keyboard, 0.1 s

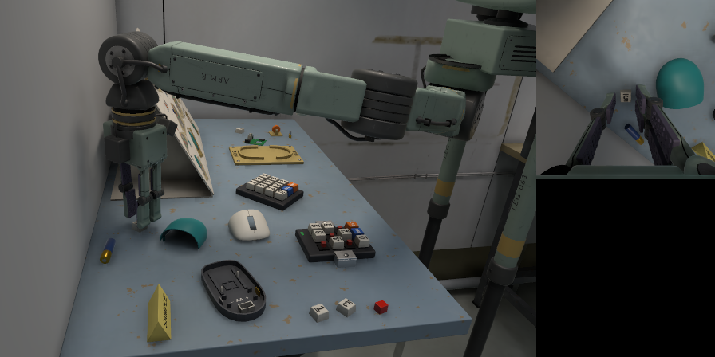R -188 360 645, 0 100 0, 86 0 -51, 30. Base. Camera 396, 3 41 91, 100 -7 0

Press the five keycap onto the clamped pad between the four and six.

-
